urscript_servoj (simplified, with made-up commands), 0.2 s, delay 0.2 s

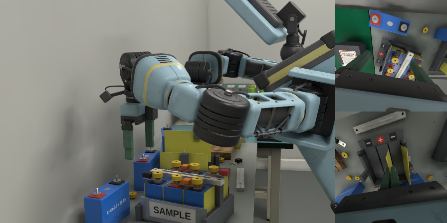R joints 132 10 -91 101 -80 89 -99, 427 30 154, 0 0 -100, -18 98 0, 1. L joints 132 72 -83 108 98 -105 37, 457 403 204, 0 0 -100, 0 -100 0, 110. Torso joints 330. Base. Camera -34 1432 511, 37 -91 -18, -93 -37 -2
right: servoj([2.3111, 0.1686, -1.5826, 1.7649, -1.3958, 1.5505, -1.7294])
right: rq_move(252)
left: servoj([2.3081, 1.2612, -1.4448, 1.8913, 1.7182, -1.8278, 0.6544])
left: rq_move(0)
set_torso([0.330])
set_base([0.000, 0.000, 0.0000])

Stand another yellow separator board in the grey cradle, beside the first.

right: servoj([2.2410, 0.1650, -1.6390, 1.7696, -1.4775, 1.4956, -1.7260])
right: rq_move(248)
